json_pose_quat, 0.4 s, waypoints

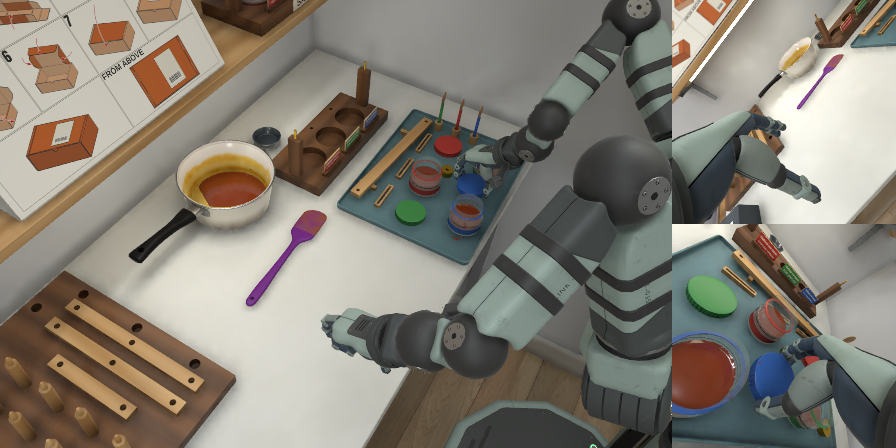R 427 -232 51, -1 -1 -100, 94 -35 -1, 56, tips 12 4 105, 21 72 105, 6 72 105, -8 34 50. L 404 305 185, 3 -10 -99, -99 12 -4, 81, tips 13 8 104, 20 -86 105, 5 -87 105, -9 -33 55. Base. Camera 222 718 971, 32 -57 -76, -85 -52 3
{"right": {"position": [0.427, -0.232, 0.051], "rotation": [0.001, 0.821, 0.570, -0.009], "gripper": 0.056, "thumb": [0.012, 0.004, 0.105], "index": [0.021, 0.072, 0.105], "middle": [0.006, 0.072, 0.105], "ring": [-0.008, 0.034, 0.050]}, "left": {"position": [0.404, 0.305, 0.185], "rotation": [0.020, 0.660, -0.749, 0.047], "gripper": 0.081, "thumb": [0.013, 0.008, 0.104], "index": [0.020, -0.086, 0.105], "middle": [0.005, -0.087, 0.105], "ring": [-0.009, -0.033, 0.055]}, "base": [0.000, 0.000, 0.000]}

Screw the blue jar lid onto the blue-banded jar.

{"right": {"position": [0.419, -0.197, 0.116], "rotation": [0.001, 0.841, 0.542, -0.009], "gripper": 0.041, "thumb": [0.014, 0.035, 0.100], "index": [0.019, 0.056, 0.104], "middle": [0.005, 0.057, 0.102], "ring": [-0.008, 0.035, 0.047]}, "left": {"position": [0.411, 0.264, 0.208], "rotation": [0.059, 0.559, -0.815, 0.139], "index": [0.020, -0.086, 0.106]}}
